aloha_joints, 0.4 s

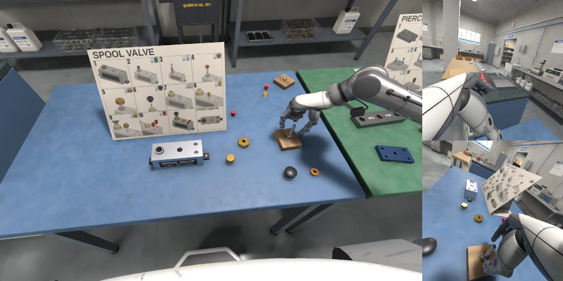R joints 22 75 -26 120 97 -57 -20, 513 -322 74, -11 11 -99, 52 86 4, 30, tips 13 19 134, 16 82 136, 7 47 80, -11 44 71. L joints -30 81 58 144 -135 98 -57, 412 513 331, 75 6 -66, -7 -98 -18, 104, tips 9 10 133, 25 -112 135, 6 -113 135, -11 -113 131. Torso joints 739. Base. Head -6 54. Camera 125 -7 578, 58 -6 -81, -10 -100 0
[-0.515, 1.407, 1.012, 2.510, -2.361, 1.708, -0.995, 1.00, 0.009, 0.010, 0.133, 0.025, -0.112, 0.135, 0.006, -0.113, 0.135, -0.011, -0.113, 0.131, 0.376, 1.309, -0.462, 2.089, 1.696, -0.995, -0.357, 0.29, 0.013, 0.019, 0.134, 0.016, 0.082, 0.136, 0.007, 0.047, 0.080, -0.011, 0.044, 0.071, 0.739, 0.000, 0.000, 0.000, -0.100, 0.942]

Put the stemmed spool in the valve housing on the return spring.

[-0.515, 1.407, 1.012, 2.510, -2.361, 1.708, -0.995, 1.00, 0.009, 0.010, 0.133, 0.025, -0.112, 0.135, 0.006, -0.113, 0.135, -0.011, -0.113, 0.131, 0.359, 1.285, -0.482, 2.075, 1.666, -0.979, -0.373, 0.22, 0.014, 0.024, 0.134, 0.016, 0.076, 0.136, 0.006, 0.047, 0.080, -0.011, 0.044, 0.070, 0.739, 0.000, 0.000, 0.000, -0.097, 0.941]
